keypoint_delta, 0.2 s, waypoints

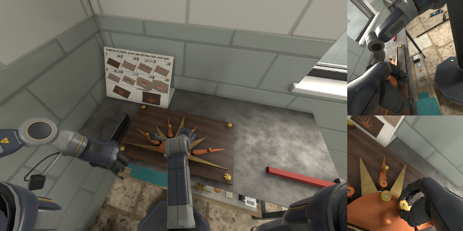R 40 629 312, 1 100 4, 34 -4 94, 14, tips 11 32 124, 25 59 125, 7 63 125, -10 42 57, -22 41 51. L -201 497 155, 4 100 -1, -100 4 1, 32, tips 15 -23 124, 24 -70 126, 6 -71 125, -10 -40 66, -22 -39 60. Base. Head 0 53. Camera 683, 0 80 60, 100 0 0

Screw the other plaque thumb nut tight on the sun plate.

R499500501501500515505501482t512529488i496487495m499484492r500501498l500500499 L500500500495501501504501502t502500500i500499500m500500500r500500500l500500500 B500500500
